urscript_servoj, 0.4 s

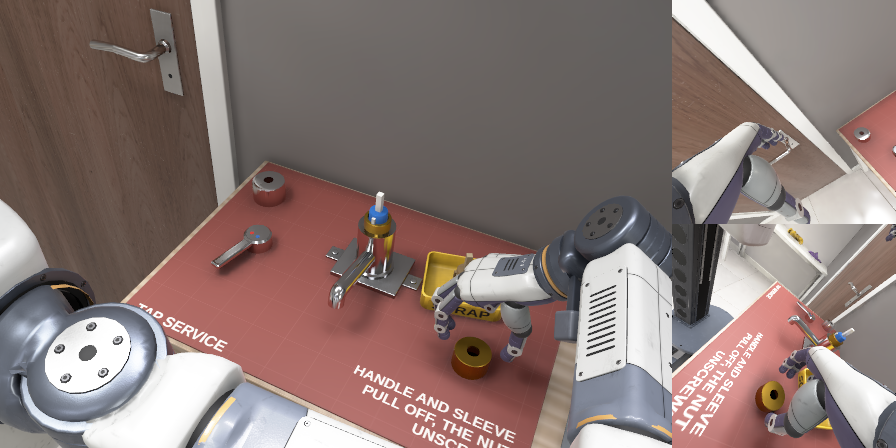R joints 98 91 -97 98 127 -85 -81, 397 -439 907, 0 0 -100, 5 100 0, 60, tips 15 9 124, 24 85 125, 7 84 125, -10 40 66, -21 39 60. L joints 129 41 -78 106 96 -103 66, 452 142 1217, 0 0 -100, -100 0 0, 96, tips 15 12 123, 21 -106 124, 4 -106 125, -13 -107 122, -28 -104 102. Torso joints 593. Camera -84 -478 1487, 67 32 -67, 45 -89 3
servoj([1.7177, 1.5798, -1.6908, 1.7089, 2.2091, -1.4857, -1.4100]) # right
rq_move(95) # right
set_thumb([0.015, 0.009, 0.124]) # right
set_index([0.024, 0.085, 0.125]) # right
set_middle([0.007, 0.084, 0.125]) # right
set_ring([-0.010, 0.040, 0.066]) # right
set_little([-0.021, 0.039, 0.060]) # right
servoj([2.2553, 0.7169, -1.3538, 1.8568, 1.6695, -1.7948, 1.1547]) # left
rq_move(0) # left
set_thumb([0.015, 0.012, 0.123]) # left
set_index([0.021, -0.106, 0.124]) # left
set_middle([0.004, -0.106, 0.125]) # left
set_ring([-0.013, -0.107, 0.122]) # left
set_little([-0.028, -0.104, 0.102]) # left
set_torso([0.593])

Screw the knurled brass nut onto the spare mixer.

servoj([1.6932, 1.5803, -1.7054, 1.7085, 2.2064, -1.4552, -1.4335]) # right
set_thumb([0.015, 0.010, 0.124]) # right
set_index([0.024, 0.084, 0.125]) # right
set_middle([0.007, 0.085, 0.125]) # right
